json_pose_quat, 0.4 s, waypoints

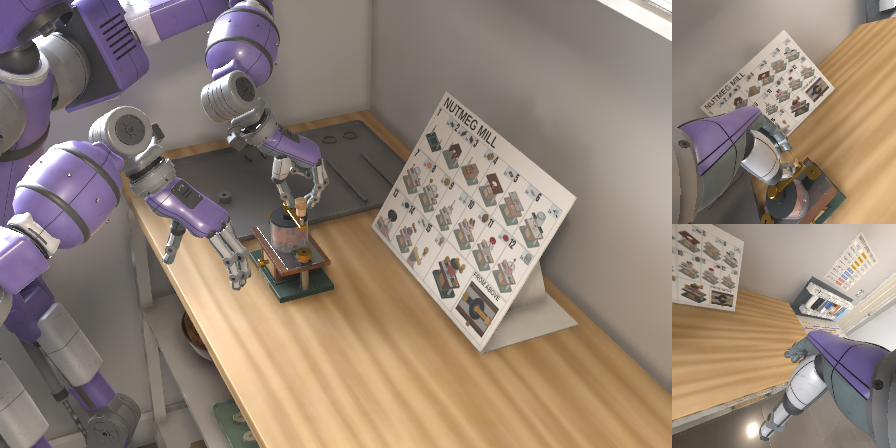R 457 -154 264, 0 0 -100, 100 0 0, 96, tips 15 -12 123, 21 106 124, 4 106 125, -13 107 122. L 468 168 192, 1 2 -100, -87 -50 -2, 15, tips 16 -32 124, 23 -63 126, 6 -61 125, -11 -43 56. Base. Camera 1070 -1249 1120, -30 79 -54, 94 35 0
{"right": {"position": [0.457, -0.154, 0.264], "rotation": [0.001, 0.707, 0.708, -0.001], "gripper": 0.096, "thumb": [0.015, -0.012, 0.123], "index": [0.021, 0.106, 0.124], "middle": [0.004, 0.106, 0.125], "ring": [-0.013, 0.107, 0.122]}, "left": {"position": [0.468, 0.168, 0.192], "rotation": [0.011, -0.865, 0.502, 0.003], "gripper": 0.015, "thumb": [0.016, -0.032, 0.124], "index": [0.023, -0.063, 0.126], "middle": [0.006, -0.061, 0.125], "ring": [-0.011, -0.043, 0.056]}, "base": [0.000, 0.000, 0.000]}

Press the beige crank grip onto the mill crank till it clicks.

{"right": {"position": [0.458, -0.154, 0.264]}, "left": {"position": [0.466, 0.166, 0.187], "rotation": [0.023, -0.864, 0.502, 0.001], "gripper": 0.000, "thumb": [0.018, -0.048, 0.119], "index": [0.022, -0.054, 0.123], "middle": [0.006, -0.055, 0.122]}}
